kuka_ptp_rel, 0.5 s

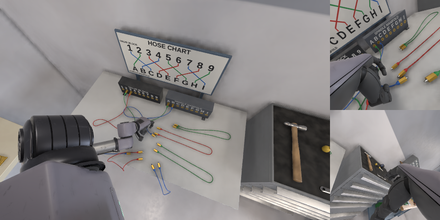R joints -25 15 140 0 -50 0, 406 -310 295, 48 -16 -86, 87 20 44, 96, tips 15 -12 123, 26 105 124, 5 106 125, -16 106 122, -40 102 103. L joints -43 19 109 -13 -34 56, 239 379 45, 6 -10 -99, -88 -47 0, 12, tips 15 -27 108, 23 -65 110, 5 -44 74, -11 -40 66, -27 -38 59. Torso joints 601. Base. Head 62 62. Camera 190 57 896, 22 41 -88, 88 -47 0

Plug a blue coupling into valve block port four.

R: PTP_REL {A1 0.06, A2 -0.45, A3 0.03, A4 0.05, A5 -0.09, A6 -0.43}
L: PTP_REL {A1 5.02, A2 -10.14, A3 -5.68, A4 -15.40, A5 -6.45, A6 16.70}
L: GRIP(11.9)
